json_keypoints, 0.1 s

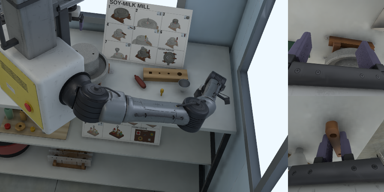R 597 -319 833, -19 17 -97, -69 -73 0, 19. L 416 369 973, 0 0 -100, 64 -77 0, 94. Base. Camera -483 -873 2197, 51 42 -75, 70 -71 8
{"right": {"points": [619.5, -340.2, 949.5, 610.5, -305.3, 833.4, 583.7, -333.7, 833.5]}, "left": {"points": [416.3, 369.5, 1092.9, 452.7, 325.7, 972.9, 379.5, 413.1, 972.9]}, "base": [0.0, 0.0, 0.000]}

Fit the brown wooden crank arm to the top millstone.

{"right": {"points": [608.1, -315.2, 972.4, 592.4, -287.0, 856.4, 578.4, -301.6, 856.5]}, "left": {"points": [416.5, 369.2, 1092.9, 452.9, 325.4, 972.9, 379.7, 412.8, 972.9]}, "base": [-0.1, 0.1, 0.000]}
